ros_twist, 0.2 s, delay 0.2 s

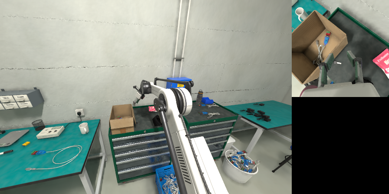R 980 95 1081, 35 35 -87, 75 -66 4, 46. Base. Head -12 23. Camera 71 180 1529, 90 -19 -38, -21 -98 0

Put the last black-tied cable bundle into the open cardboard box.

twist: {linear: {x: 0.000, y: 0.000, z: 0.000}, angular: {x: 0.00, y: 0.00, z: 0.00}}
gripper: {position: 0.046}
cmd_vel: {linear: {x: 0.000, y: -0.266}, angular: {z: 0.00}}
head: {pan: 0.00, tilt: 0.00}
